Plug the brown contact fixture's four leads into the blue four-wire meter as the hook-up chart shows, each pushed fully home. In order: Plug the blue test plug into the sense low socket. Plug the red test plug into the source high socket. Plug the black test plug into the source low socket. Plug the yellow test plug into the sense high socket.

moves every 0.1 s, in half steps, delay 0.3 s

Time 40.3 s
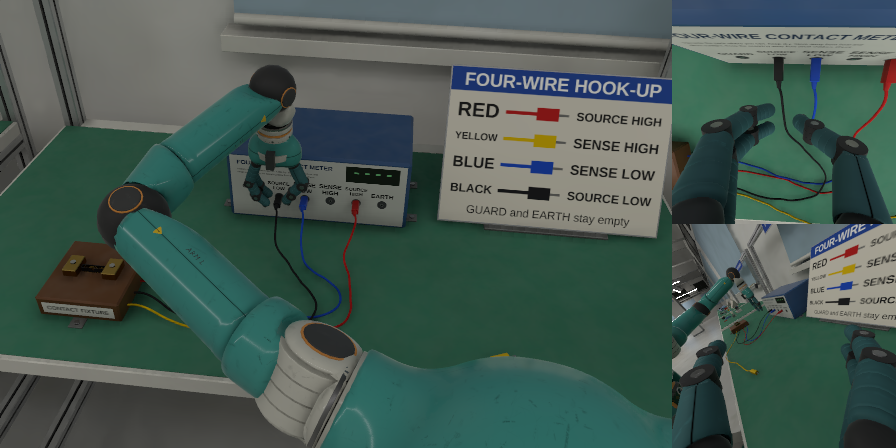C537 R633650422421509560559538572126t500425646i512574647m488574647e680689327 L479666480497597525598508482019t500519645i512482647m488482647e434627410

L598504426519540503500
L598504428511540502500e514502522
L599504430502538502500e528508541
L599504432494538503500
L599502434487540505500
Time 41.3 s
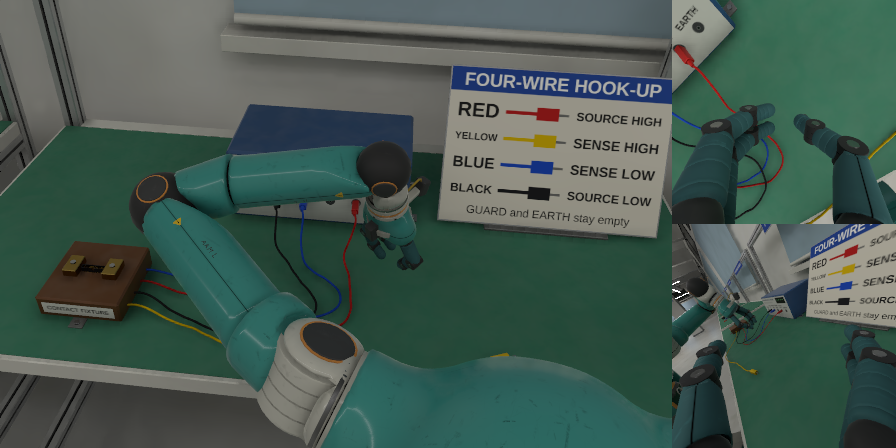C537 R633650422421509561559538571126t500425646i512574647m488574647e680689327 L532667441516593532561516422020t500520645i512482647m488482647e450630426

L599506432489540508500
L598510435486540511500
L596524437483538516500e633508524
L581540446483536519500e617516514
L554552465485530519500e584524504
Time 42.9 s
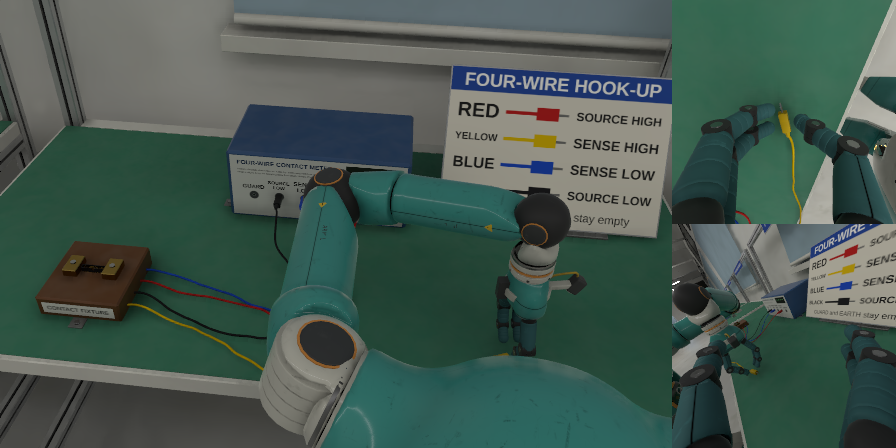C537 R633650422421509561559538571126t500425646i512574647m488574647e680689327 L572683413504600501503500400020t500520645i512482647m488482647e502639442

L478510494500472500500
L481518495500472500500
L487524498500476500500
L493522497498486500500
L498516498
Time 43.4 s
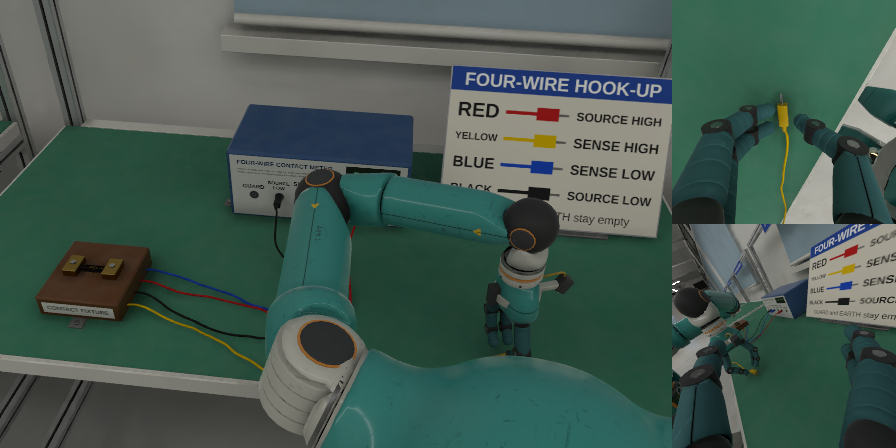C537 R633650422421509560559538571126t500425646i512574647m488574647e680689327 L567685412504600502522501403020t500520645i512482647m488482647e497640442

L500510500
hold
Lm500499500
hold
L500502500
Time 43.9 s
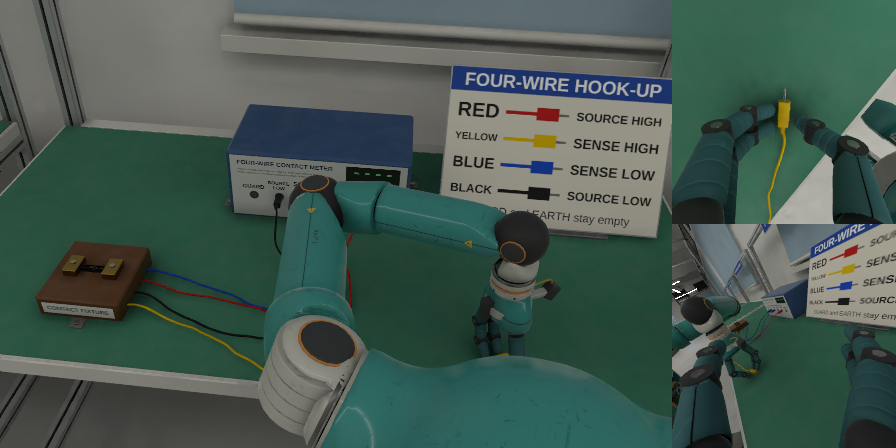C537 R633650422421509560559538571126t500425646i512574647m488574647e680689327 L566690412504600501531500405020t500520645i512482647m488482646e496643442

hold
Lt500496500i500504500m500503500
Li500505500m500504500
Lt500496500i500505500
Lt500496500i500505500m500504500
Lt500496500i500505500m500504500
Lt500501500i500501499m500504500
Lt500501500i500500499m500504500
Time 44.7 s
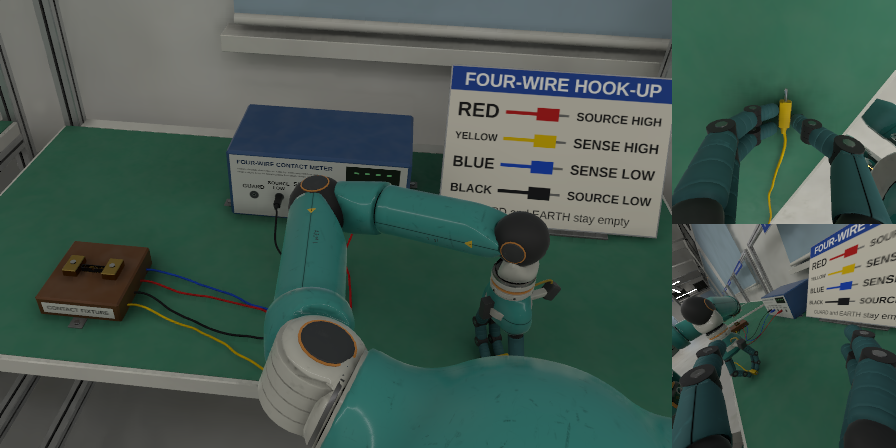C537 R633650422421509561559538571126t500425646i512574647m488574647e680689327 L566690412504600501531500405012t500515645i512487647m488486646e496643442

Lt500493498i500506498m500503499
Lt500480491i500516494m500512495
Lt500470483i500524489m500520490
L500500500t500471483i500524488m500521489
L500486500t500477488i500520491m500517492
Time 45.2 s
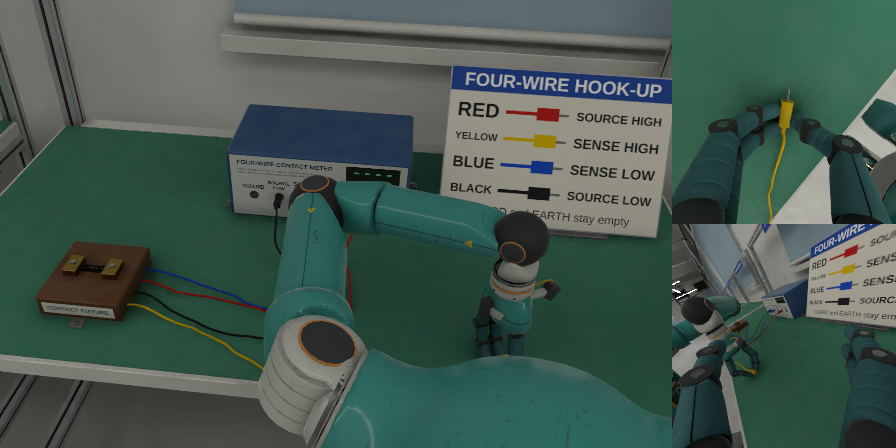C537 R633650422421509561559538571126t500425646i512574647m488574647e680689327 L566690412504600501531500405007t500513645i512489646m488489646e496643442

L498466502504496497500t500479489i500519492m500516493
L484436511508480488500
L464416523513466481500i500519491
L435434543513460483500
L415468559510458488500t500477488i500520490m500517492
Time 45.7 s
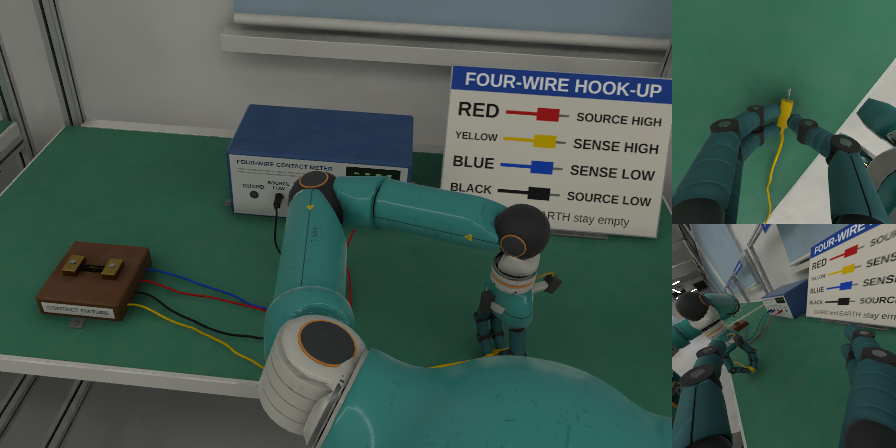C537 R633650422421509561559538571126t500425646i512574647m488574647e680689327 L565682413508600504537501407005t500512644i512489647m488489646e494638442

L407492569507458493500t500478488
L406502571504458497500t500479489i500519491m500516493e384492457
L405504569504458499500e391486449
L407502569506458497500
L405502569509460496500
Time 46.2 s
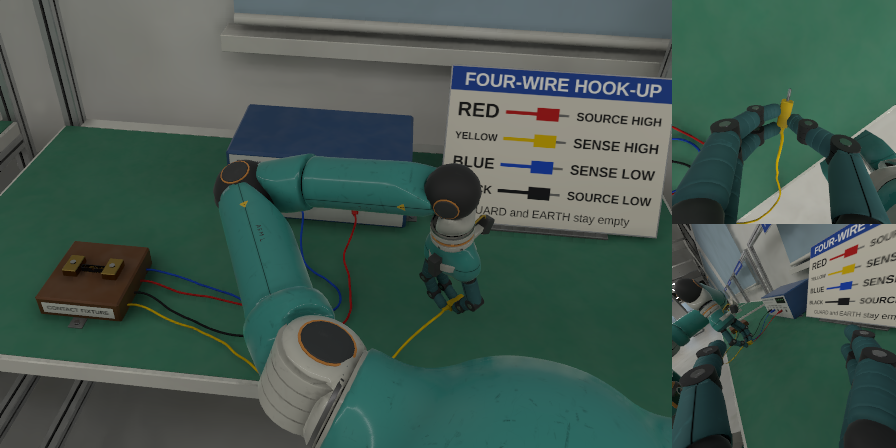C537 R633650422421509561559538571126t500425646i512574647m488574647e680689327 L543674429514597518569503428005t500512644i512489647m488489646e464633435

L405506569513460495500
L407506569515458495500
L409504568511458496500
L412504572500460498500
L419504576486462501500
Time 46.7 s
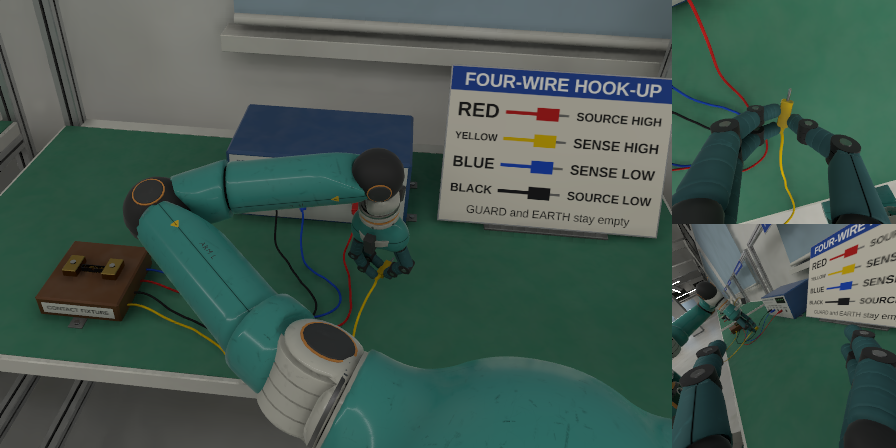C537 R633650422421509560559538571126t500425646i512574647m488574647e680689327 L517675448509595531592505461005t500512644i512489647m488489646e439629416

L438508581471464499500t500477488i500520490m500517492
L460512581461468499500e538520548
L483512570465476500500t500475485i500523488m500520490
L500510555476484501500t500472483i500525487m500522489
L505506540486492501500t500471482i500526486m500523488
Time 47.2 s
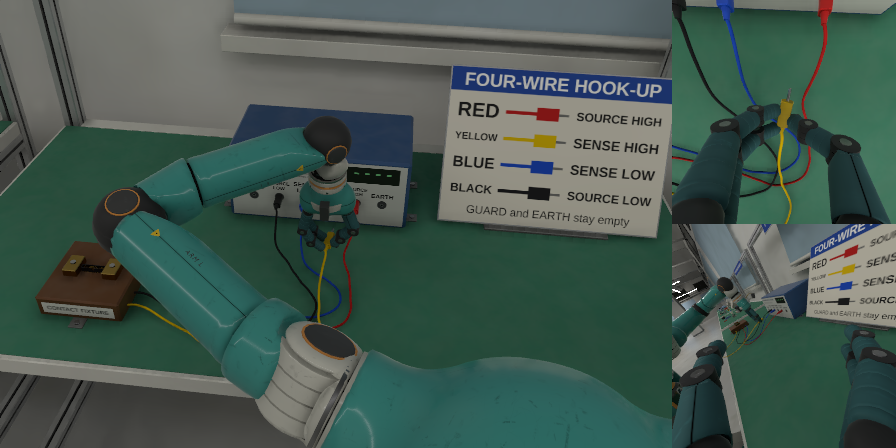C537 R633650422421509561559538571126t500425646i512574647m488574647e680689327 L498677468501599515600500494005t500511644i512489647m488489646e438630416

L504502530
L502500520
L502500512502500502500
L501500506
hold
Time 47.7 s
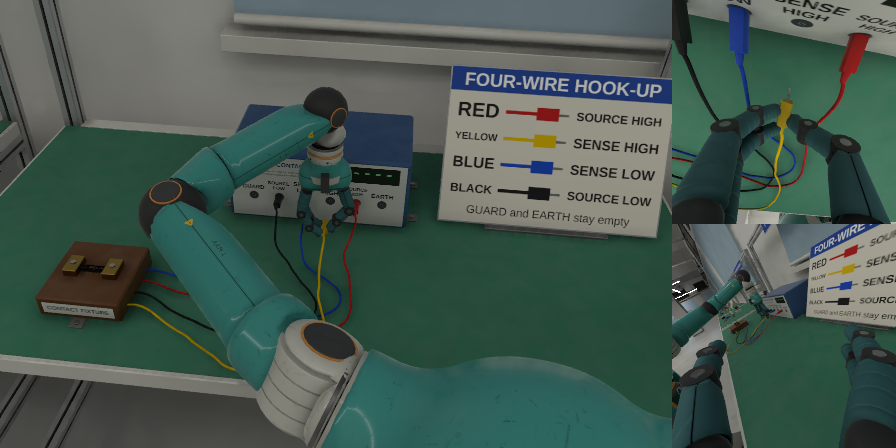C537 R633650422421509561559538571126t500425646i512574647m488574647e680689327 L498678478500600502600500502005t500511644i512489647m488489646e447634424

hold
hold
L503498516500496500500
L506498531500492500500
L507500539500492500500
L505500540500494500500
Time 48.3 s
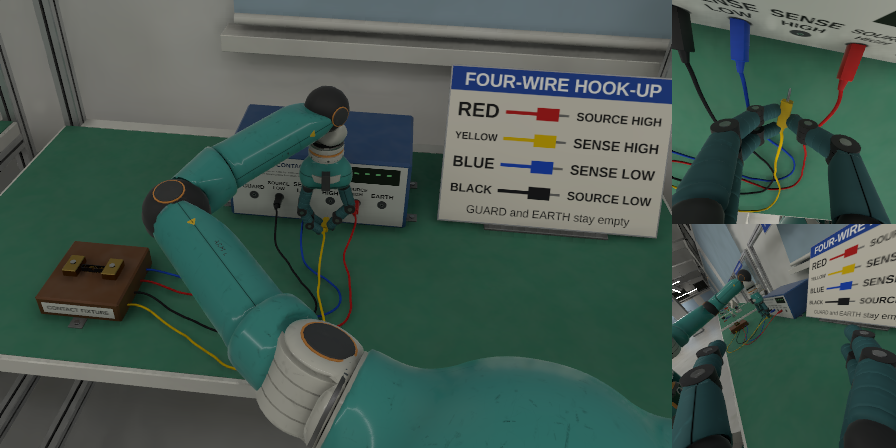C537 R633650422421509560559538571126t500425646i512574647m488574647e680689327 L498678480500600503600500502005t500511644i512489647m488489646e448634425

L504498534
L503498528
L502500520
L501500514502500500500
L502500510
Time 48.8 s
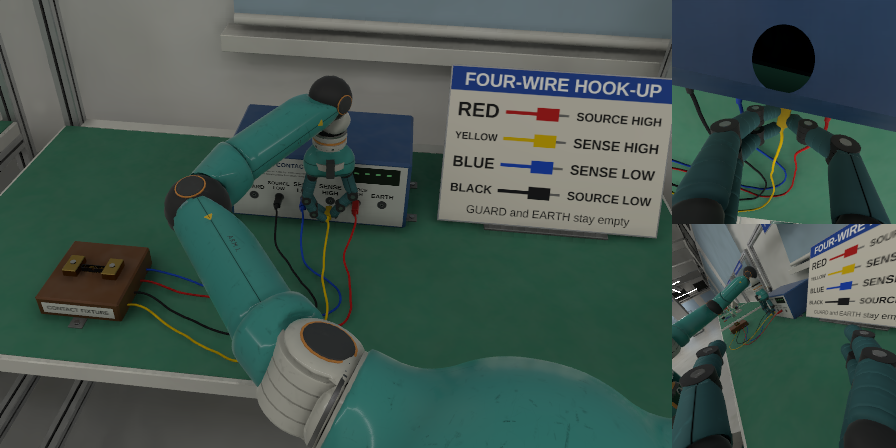C537 R633650422421509561559538571126t500425646i512574647m488574647e680689327 L499678489500600502600500507005t500511644i512489647m488489646e456635430

L501500508
L501500506
hold
hold
L502500510
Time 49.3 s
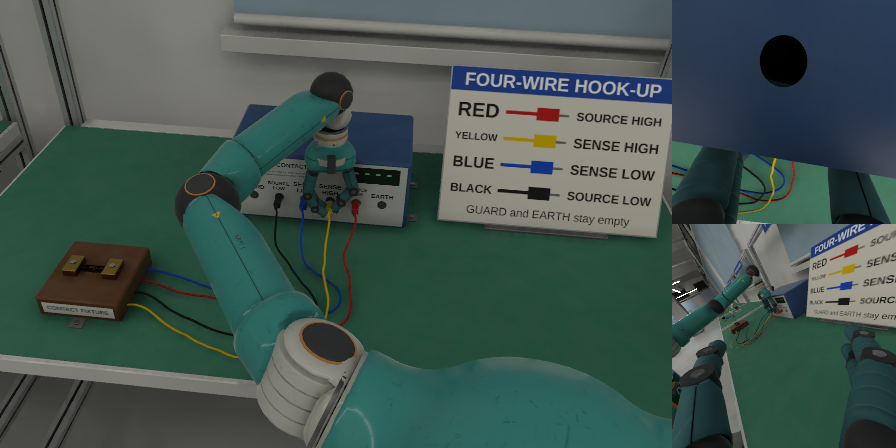C537 R633650422421509560559538571126t500425646i512574647m488574647e680689327 L500678492500600502600500507005t500511644i512489647m488489646e457635431

L501500516
L501500518
L502500522
L503500526
L504500524
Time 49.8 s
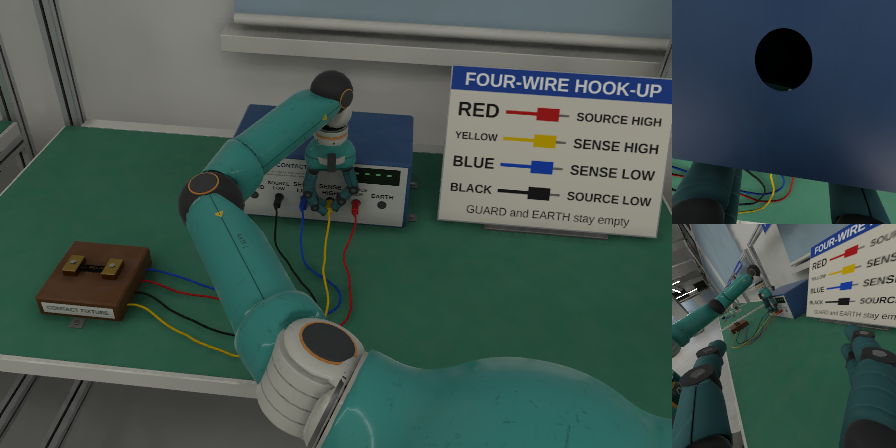C537 R633650421421509560559537572126t500425646i512574647m488574647e680689327 L500678493500600502600500507005t500511644i512489647m488489646e459635432

L504500522
hold
hold
L502500510
L500500500
L501500496
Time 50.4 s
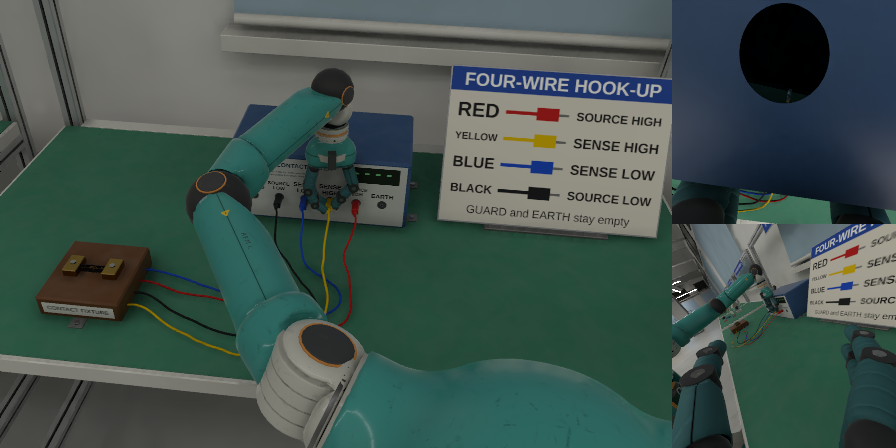C537 R633649421421509560559537572126t500425646i512574647m488574647e680689327 L500678495499600501600501507005t500510644i512489647m488488646e461636433

L501500496
L501500496
hold
hold
L502500498t500476486i500523488m500519490
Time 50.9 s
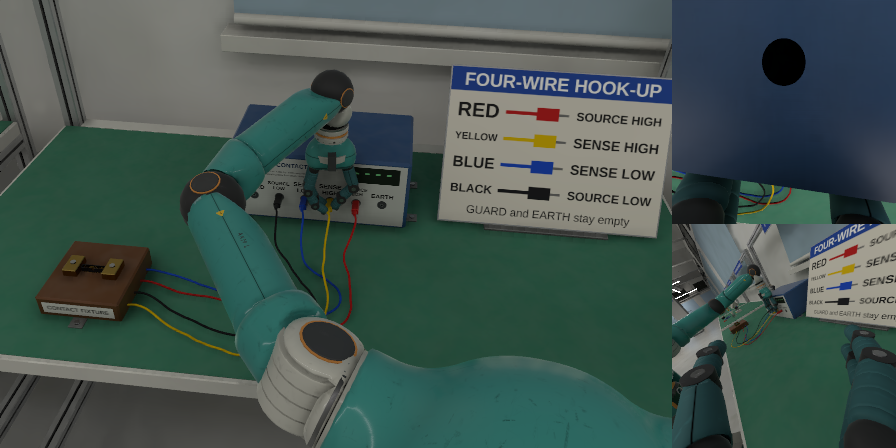C537 R633650422421509561559538571126t500425646i512574647m488574647e680689327 L500678494500600503600500507004t500510644i512489647m488489646e458635432

L502500500t500493495i500506495m500504496
Lt500515501i500486499m500485500
L500498498t500523502i500479500m500479501
L499496496t500525503i500478501m500477502
L499494496t500513501i500488501m500488501
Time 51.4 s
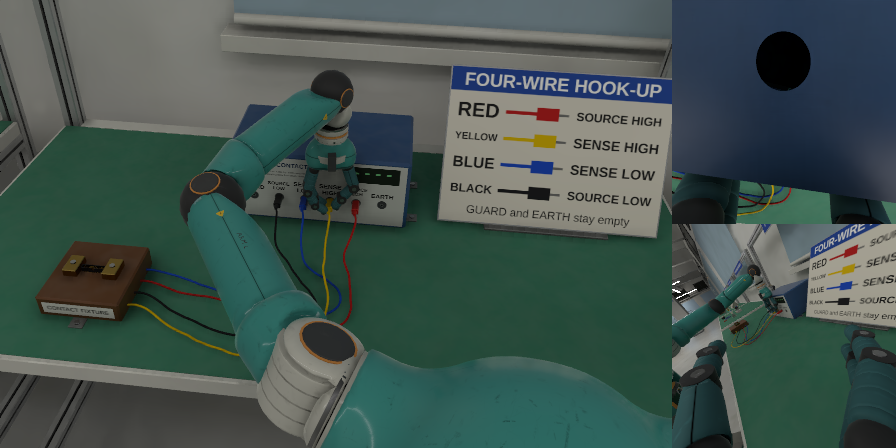C537 R633650422421509561559538571126t500425646i512574647m488574647e680689327 L500678494500600503600500507010t500513643i512486646m488486645e459636432

L499488494t500504500i500496500m500496500
L500478488502500500500
L495462474510504500500m500501500
L491452461518508501500
L487452452524510499500
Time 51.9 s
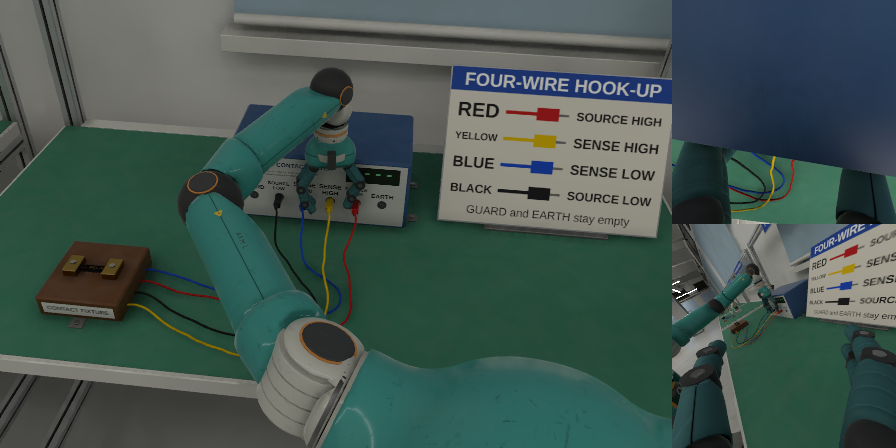C537 R633650422421509560559538571126t500425646i512574647m488574647e680689327 L500675492500600503600500507051t500534646i512467647m488467647e457634431

L486458448526512499500
L484464446526512499500
L484466446524512499500
L485470454520510498500
L490476467516508499500
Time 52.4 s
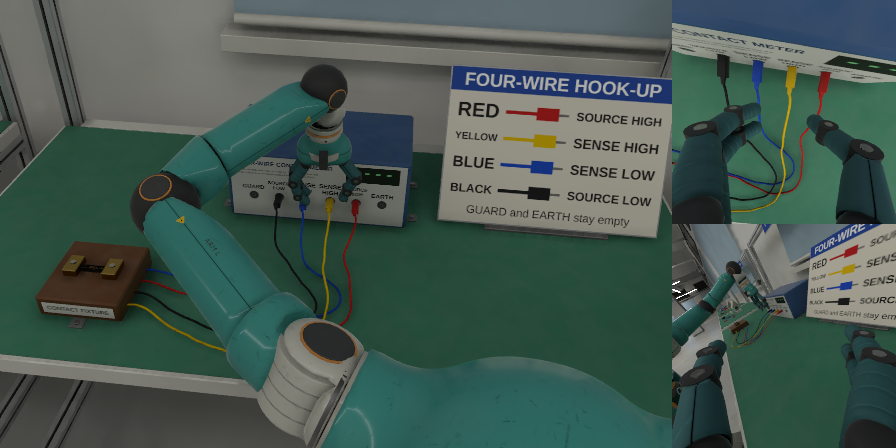C537 R633650422421509560559538572126t500425646i512574647m488574647e680689327 L496663480501597526600500498050t500534646i512467647m488467647e441628418

L494486477510506500500
L495490485506504499500
L496494491504502499500
L497496496
L500498498502502500500
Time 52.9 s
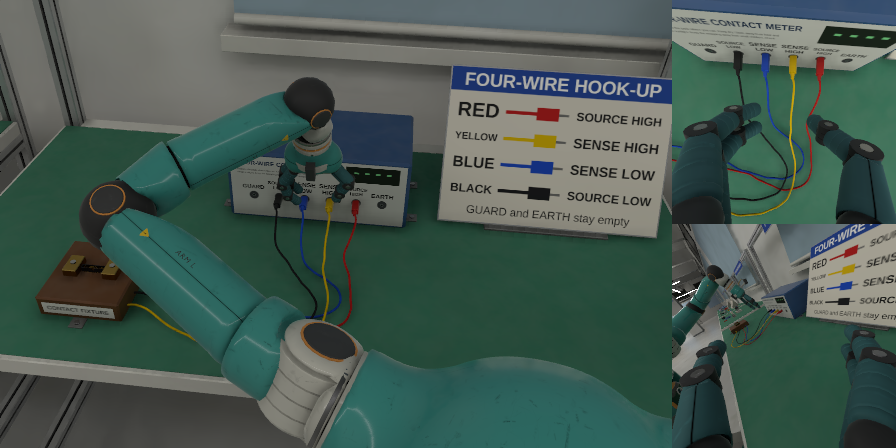C537 R633650422421509560559538571126t500425646i512574647m488574647e680689327 L494657472504592539600500491050t500534646i512467647m488467647e433624407

hold
L500500500500500500500
hold
hold
hold
